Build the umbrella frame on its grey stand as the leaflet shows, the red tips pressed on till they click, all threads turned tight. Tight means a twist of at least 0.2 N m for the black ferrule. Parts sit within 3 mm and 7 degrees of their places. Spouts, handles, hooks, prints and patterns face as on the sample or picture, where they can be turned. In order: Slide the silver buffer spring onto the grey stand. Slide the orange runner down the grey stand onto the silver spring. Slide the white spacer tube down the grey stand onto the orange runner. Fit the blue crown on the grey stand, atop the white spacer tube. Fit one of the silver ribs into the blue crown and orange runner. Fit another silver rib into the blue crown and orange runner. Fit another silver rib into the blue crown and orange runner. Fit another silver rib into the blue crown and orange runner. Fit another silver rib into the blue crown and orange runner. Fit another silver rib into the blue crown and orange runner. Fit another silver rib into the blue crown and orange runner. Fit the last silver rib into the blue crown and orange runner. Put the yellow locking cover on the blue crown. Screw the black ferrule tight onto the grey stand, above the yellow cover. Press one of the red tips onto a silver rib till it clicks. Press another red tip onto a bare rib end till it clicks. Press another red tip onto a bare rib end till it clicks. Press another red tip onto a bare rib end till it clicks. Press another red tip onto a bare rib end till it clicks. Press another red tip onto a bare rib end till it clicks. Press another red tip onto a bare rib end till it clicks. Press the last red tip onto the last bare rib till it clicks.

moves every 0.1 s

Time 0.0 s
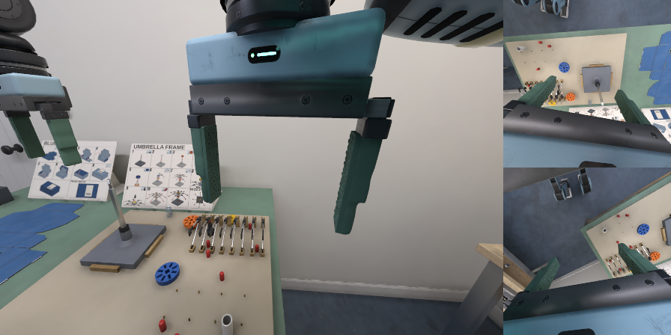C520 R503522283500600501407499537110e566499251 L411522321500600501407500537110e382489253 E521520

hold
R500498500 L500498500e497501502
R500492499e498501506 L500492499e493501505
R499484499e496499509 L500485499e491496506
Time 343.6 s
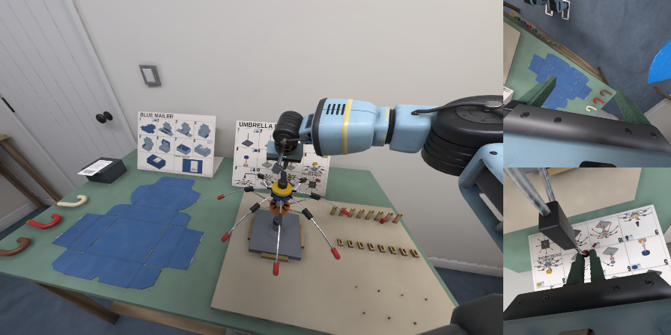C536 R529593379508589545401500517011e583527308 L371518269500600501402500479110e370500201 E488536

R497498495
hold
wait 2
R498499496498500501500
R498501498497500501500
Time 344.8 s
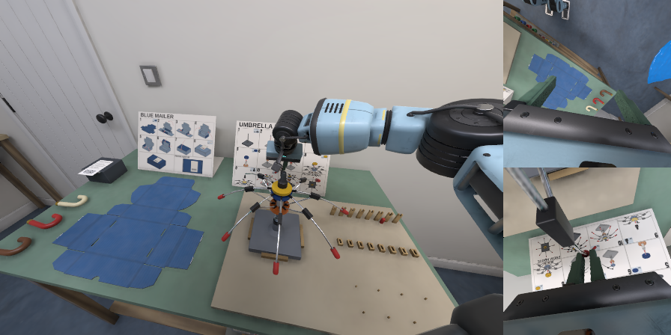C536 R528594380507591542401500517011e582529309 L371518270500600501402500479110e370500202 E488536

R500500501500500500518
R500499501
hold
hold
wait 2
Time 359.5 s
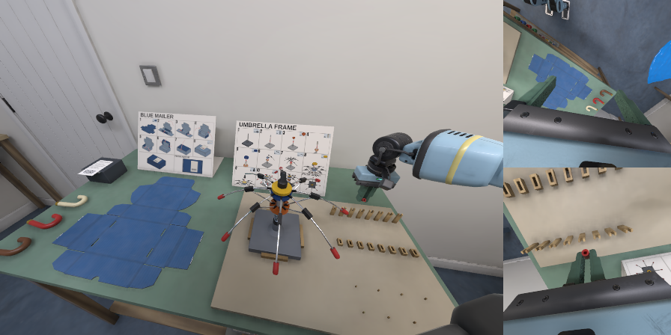C536 R599612354500600501401500514011e626541284 L371518269500600501402500479110e370500202 E488536

R469465509502486501500
R461463511503482501500
R457461512503479501500e481482517
R456461511503479501500e479481516
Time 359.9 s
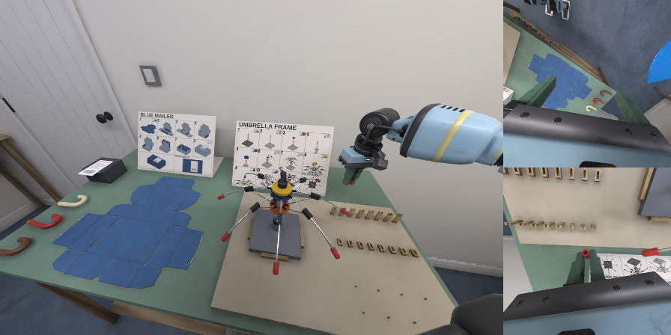C536 R581594360498600505401498484011e620535289 L371518269500600501402500479110e370500201 E488536

R456461511503480500500e477482516
R458463511503480500500e476484515
R465468510503483500500e478486513
R473476507502487500500e482488509
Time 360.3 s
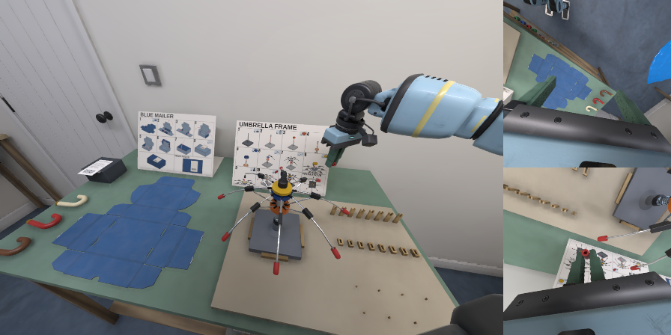C536 R564578364496600508409500458011e610527296 L371518269500600501402500479110e371500201 E488536

R481482505502491501500e488492506
R488491503501495500500
R494496502501498500500
hold
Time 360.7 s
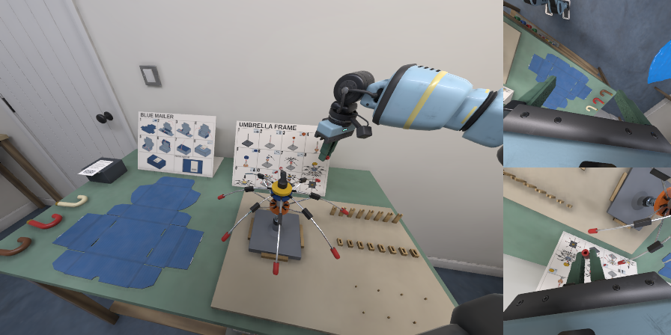C536 R560575366495599509413500451011e606525298 L371518270500600501402500479110e370500202 E488536

hold
hold
B500500505
B500500519
B500500533
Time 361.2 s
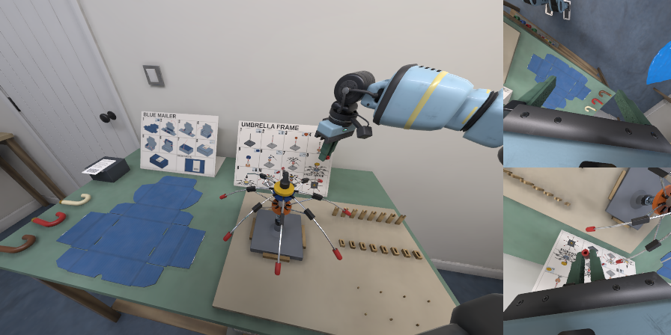C536 R560575366495599510413500451011e605525299 L371518269500600501402500479110e370500200 E488536

B500500537
B500500529
R501500500
hold
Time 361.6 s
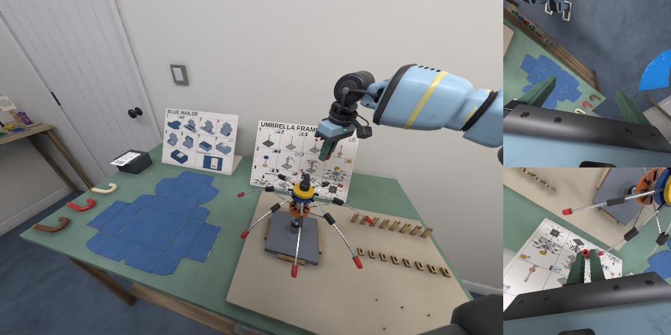C536 R560575366495599510413501451011e606525298 L371518270500600501402500479110e371500202 E488536

hold
hold
hold
R485506503
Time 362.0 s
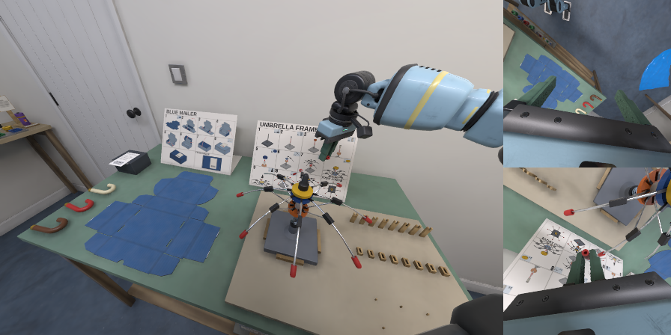C536 R560575366495599510413500451011e606525298 L371518270500600501402500479110e370500201 E488536

R470513507
R457519510
R450522512
R447523512500500500500
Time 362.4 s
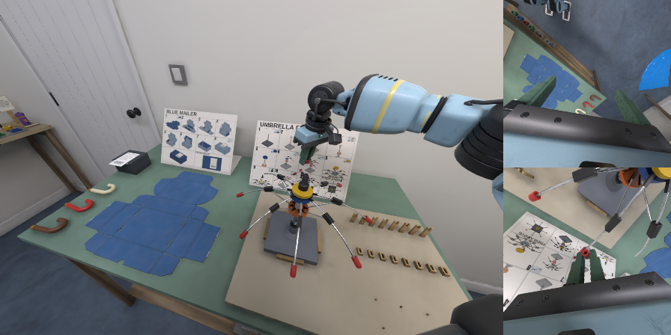C536 R543582370495599509413500451011e593528305 L371518270500600501402500479110e370500201 E488536

R447523511
R448523511e452510514
R449523512e449512511
R455520510e452513508
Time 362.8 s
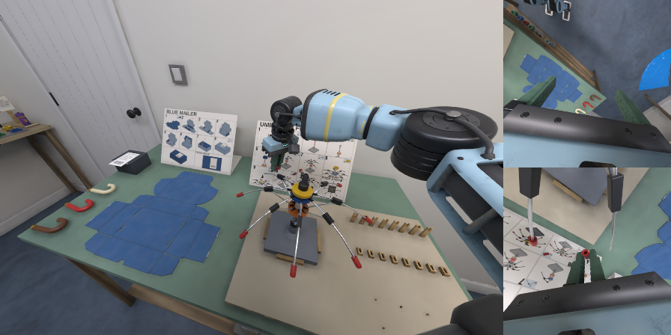C536 R522591375495599509413500451011e571533312 L371518270500600501402500479110e370500201 E488536

R464516506
R481510499
R495505493
R501502494
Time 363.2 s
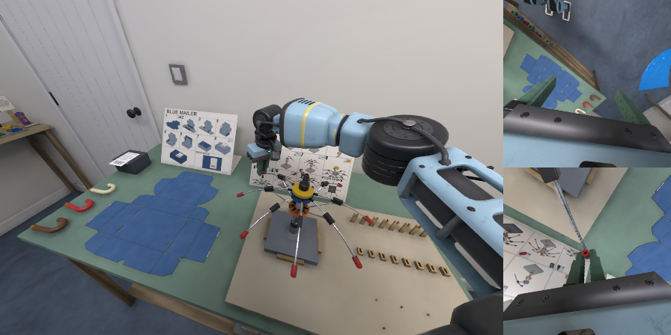C536 R510597376496599509413501451011e563536312 L371518269500600501402500479110e371500201 E488536

hold
R501500500499500500500
hold
hold
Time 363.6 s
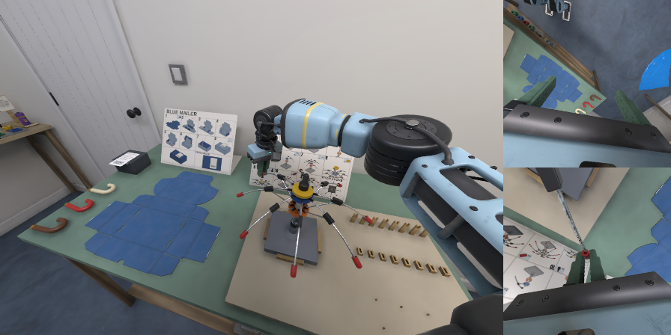C536 R510598375495600509413500451011e563536313 L371518269500600501402500479110e370500201 E488536

hold
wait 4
R500497498
R500495495499500499500
R502495494
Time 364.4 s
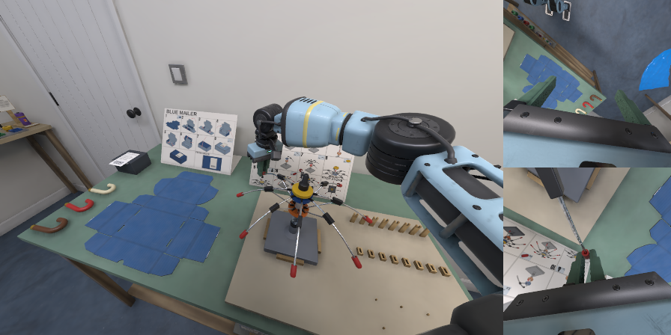C536 R510596374496600508413500451011e564535312 L371518269500600501402500479110e370500201 E488536

R502496494
R503496495
R504496495
R505496494
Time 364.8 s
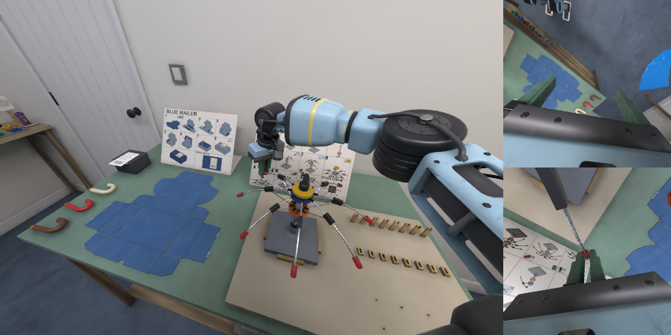C536 R511595372496600508413500451011e567534312 L371518269500600501402500479110e371500201 E488536

R504495494
R503496495
hold
hold
R504497494
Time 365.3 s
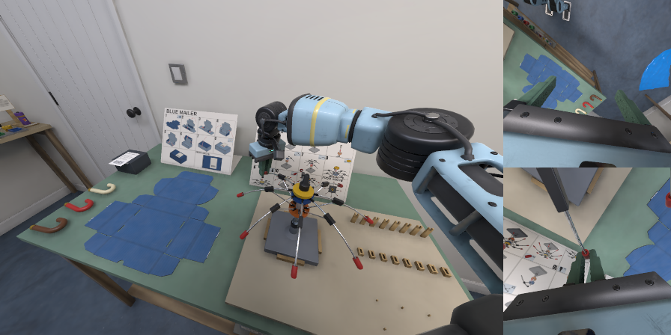C536 R512594371495599509413500451011e568533311 L371518269500600501402500479110e371500201 E488536

hold
hold
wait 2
R503499495
R502501497
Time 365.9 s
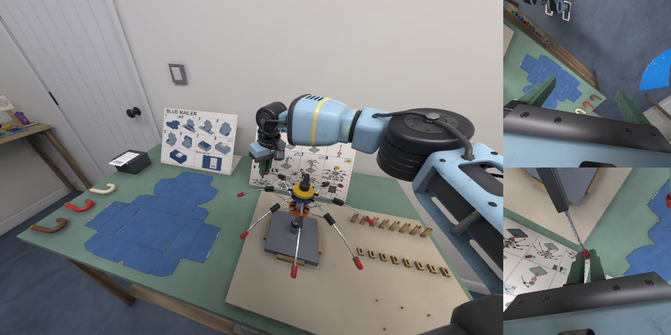C536 R512595371495599509413500451011e569533311 L371518269500600501402500479110e371500201 E488536

R501502499
R500503500
hold
hold
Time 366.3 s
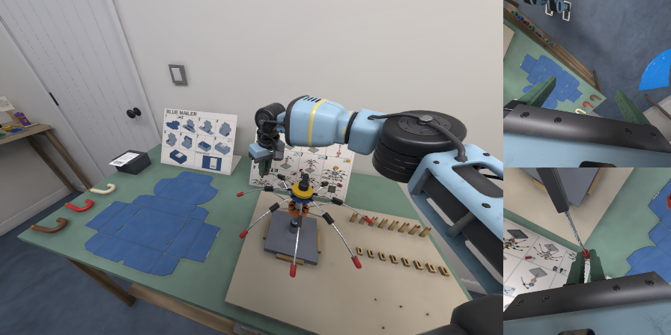C536 R512595372496600508413500451011e567534312 L371518269500600501402500479110e370500202 E488536

R499500500500500500518
R499499501
hold
hold
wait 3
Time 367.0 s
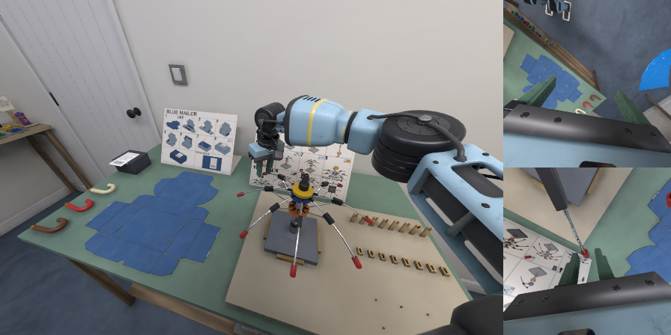C536 R511595372496600508413500451029e566534312 L371518269500600501402500479110e370500201 E488536

R501483498
R504465495
R513455487499500500500
R522454478498500499500
